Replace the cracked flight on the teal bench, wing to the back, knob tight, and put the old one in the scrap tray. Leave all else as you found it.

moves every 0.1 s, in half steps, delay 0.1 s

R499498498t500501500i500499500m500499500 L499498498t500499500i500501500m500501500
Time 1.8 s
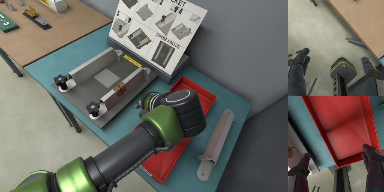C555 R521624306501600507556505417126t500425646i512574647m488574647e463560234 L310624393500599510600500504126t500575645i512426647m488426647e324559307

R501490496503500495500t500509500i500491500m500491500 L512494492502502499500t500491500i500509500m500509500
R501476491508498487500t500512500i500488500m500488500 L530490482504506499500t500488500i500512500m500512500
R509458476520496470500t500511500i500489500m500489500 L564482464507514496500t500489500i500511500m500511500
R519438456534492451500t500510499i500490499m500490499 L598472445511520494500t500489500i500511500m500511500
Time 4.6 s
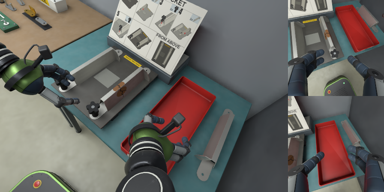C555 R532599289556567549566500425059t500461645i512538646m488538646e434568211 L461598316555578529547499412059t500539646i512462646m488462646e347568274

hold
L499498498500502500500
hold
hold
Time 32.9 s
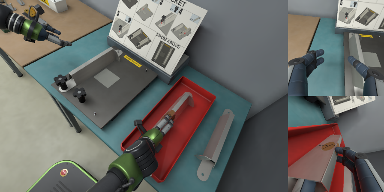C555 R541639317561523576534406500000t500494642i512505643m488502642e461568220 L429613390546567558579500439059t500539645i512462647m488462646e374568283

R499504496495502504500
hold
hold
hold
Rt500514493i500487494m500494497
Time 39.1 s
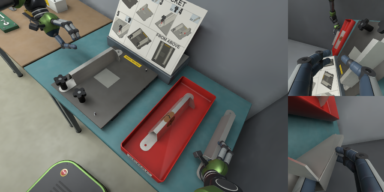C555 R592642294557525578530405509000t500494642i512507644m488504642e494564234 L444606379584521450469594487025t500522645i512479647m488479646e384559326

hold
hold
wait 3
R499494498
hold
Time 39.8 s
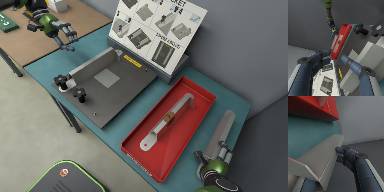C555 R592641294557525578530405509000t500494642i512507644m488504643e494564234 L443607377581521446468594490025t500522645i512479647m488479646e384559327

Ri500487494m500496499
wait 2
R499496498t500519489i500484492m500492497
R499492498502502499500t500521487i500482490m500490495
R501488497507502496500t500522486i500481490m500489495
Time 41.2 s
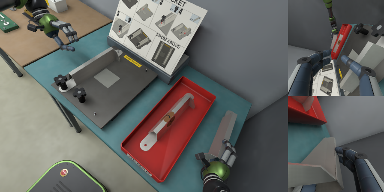C555 R593635294559505581525404487000t500496642i512505644m488503643e497563233 L444607377581521446468594490025t500522645i512479647m488479646e384559327

R496414499
R496402499
R494402500504498499500
R482414504504492499500
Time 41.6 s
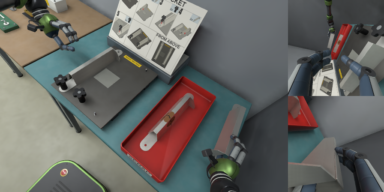C555 R593621294559502581526405484000t500496642i512505644m488503643e489566231 L443607377581521446468594490025t500522645i512479647m488479646e384559327

R467432509504484499500 L497500499
R439456518504470499500
R412474527504456501500
R385486536505444503500
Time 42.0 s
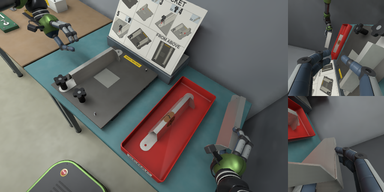C555 R586611296550502587528405486000t500496642i512505644m488503643e483567230 L443607377581521446468594490025t500522645i512479647m488479646e384559327

R370492541505436503500
R364494547505432503500
R361494552505430503500t500521487i500481489 L497498499
R361496558506428504500
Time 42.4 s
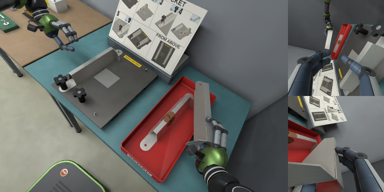C555 R564610304516502599534406496000t500496642i512505644m488503643e480567230 L443607377581521446468594490025t500522645i512479647m488479646e384559327

R363496562506428504500
R364496566506428504500
R365494570506428504500
R366496573506428504500
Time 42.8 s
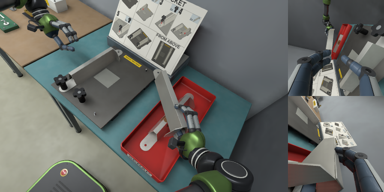C555 R541610315476500597535407508000t500496642i512505644m488503643e483567232 L443607377581521446468594490025t500522645i512479647m488479646e384559327

R370494579506428504500
R373496580506428504500
R377496580506430504500
R390496574504438505500
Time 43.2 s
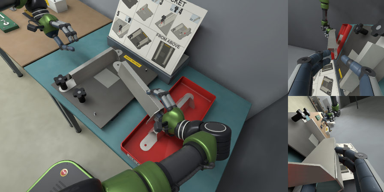C555 R518609328439496579531407520000t500496642i512505644m488503643e489565241 L443607377581521446468594490025t500522645i512479647m488479646e384559327

R405494563503446503500
R429494547503460503500
R451496529503474501500
R473496515501486502500
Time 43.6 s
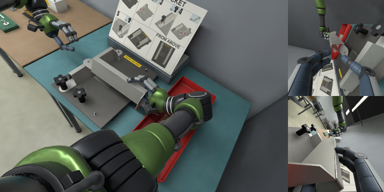C555 R504609337420494559527407527000t500496642i512505644m488503643e496559254 L443607377581521446468594490025t500522645i512479647m488479646e384559327

hold
hold
hold
L520496483
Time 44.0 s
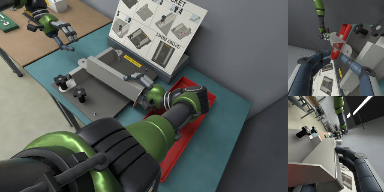C555 R501609339416494554525407528000t500496642i512505644m488503643e498558258 L443607377581521446468594490025t500522645i512479647m488479646e384559327

L541494470500498500500
L566494451498498501500
L579496440499498503500
L581500438
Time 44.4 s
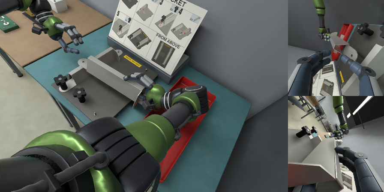C555 R501609339416494554525407529000t500496642i512505644m488503643e498558258 L450606372582521446468594489025t500522645i512479647m488479646e385560323

L574504444498500501500
L567504453497500497500
L562502458
L560500459496498495500
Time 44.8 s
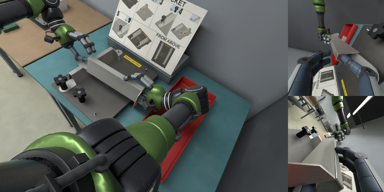C555 R501609339416494554525407528000t500496642i512505644m488503643e498558258 L462607364581521446467594488025t500522645i512479647m488479646e388562318

L556502460496498495500t500496500i500504500m500504500
R497496497503500503500 L551502462494498489500t500495500i500505500
L542504467491500484500i500505500m500504500
L530504475488500483500t500499500i500501500m500500501
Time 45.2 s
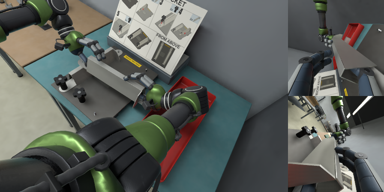C555 R501609339416493554525407528000t500496642i512505644m488503643e498558258 L473607357583516446472595485019t500518645i512482647m488482646e391562316

L520502483489500485500t500493497i500506498m500506498
L510500491t500498500i500502500m500503500
Lt500494498i500505498m500505498
Lt500488495i500510496m500509496
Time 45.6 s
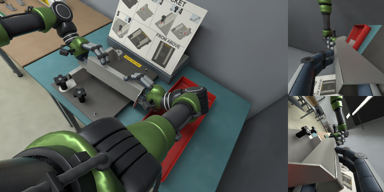C555 R501609339416493554526407528000t500496642i512505644m488503643e498557258 L477608354583506445479596479010t500514644i512486646m488486646e392562317

Lt500485493i500512495m500512495
Lt500482490i500515494m500515494
Ri500480488m500490495 Lt500481489i500515493m500515494
Li500515493m500512495
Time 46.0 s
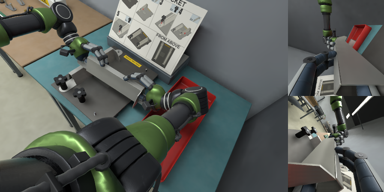C555 R501609339416492554526407527000t500496642i512505644m488503643e498558258 L477608354583506445479596479000t500505641i512493643m488495642e392562317

Lt500481489i500516492m500512494
Li500517492
hold
Lm500513494
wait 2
R499496498497500497500 L497500499491500497500
R499498498493500492500t500516491i500485491m500492496 L497500499480498496500
R499498498491500486500t500505497i500495497m500497499 L498502501475498494500
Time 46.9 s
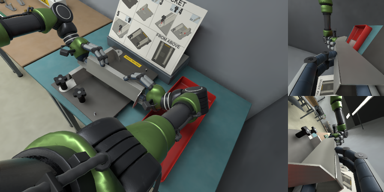C555 R501609339416493554525407528000t500496642i512505644m488503643e498558258 L477608354584504445480595477000t500505641i512494643m488496643e392562317

R499496498490500482500t500499500i500501500m500501500 L498500501477500495500
R499494498487500481500t500498500i500502500m500502500 L498498501484500497500
R499494496487500481500t500497500i500503500m500503500 L497496499t500480488i500516492
R499496496487500481500t500497500i500503500m500504500 L497496497497500499500
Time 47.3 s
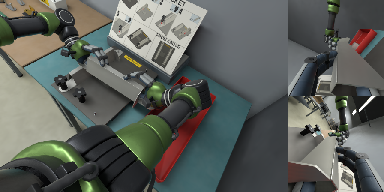C555 R501609339416505554516407534000t500493642i512508644m488505643e495559256 L477608355584495446483592465000t500505641i512495643m488497643e394559322

R501496496490500482500t500488502i500511501m500513502
R510494491499498485500t500484503i500511502m500513503
R523492482508496487500t500484503
R543490471513494487500t500487502m500506501
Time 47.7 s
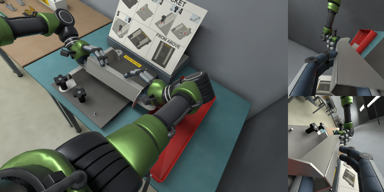C555 R502608338417516553507408538020t500480644i512518646m488517646e492561254 L477608354584495446482592465000t500505641i512496643m488497643e394559322

R561492461511496488500t500492501
R571492453506498492500t500497500i500502500 L499496498
R574494450500498494500t500504500
R574494448t500507500
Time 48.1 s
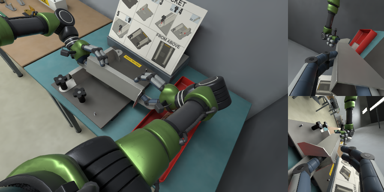C555 R512607332417518552500406533033t500471646i512520646m488521646e495560252 L477608355584495446482592465000t500505641i512496643m488497643e394559322

R571492447
R563490437499500498500 L499496496499496498500
R552492426 L500496494499490498500
R537494427 L501498491498476501500
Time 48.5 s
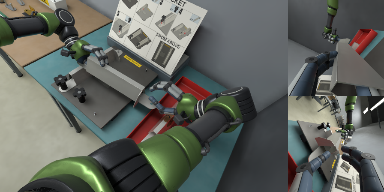C555 R524606323417519552499406534026t500477646i512521646m488521646e501558251 L477608355584495447483592465000t500505641i512496643m488497643e394559322

R526496439500502500500t500496500i500504501m500505501 L503498484498462501500
R519494468498510501500t500487500i500513501m500513501 L506498479500444500500
R521492499494524500500t500484500i500516500m500517500 L511496475501428502500i500516491m500511495
R533486529490544501500m500513500 L512496473501416502500
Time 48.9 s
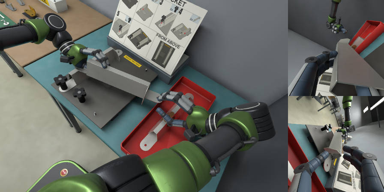C555 R530606314418520554500406534041t500470646i512528647m488528647e502559247 L479609353595497468490592462000t500505641i512496643m488497643e388564310

R547480546484564503500 L516494472499410503500
R557476551482580510500 L515496470501408502500
R561476545482586514500 L514494472501410502500
R554478531487578517500 L511494475502422499500
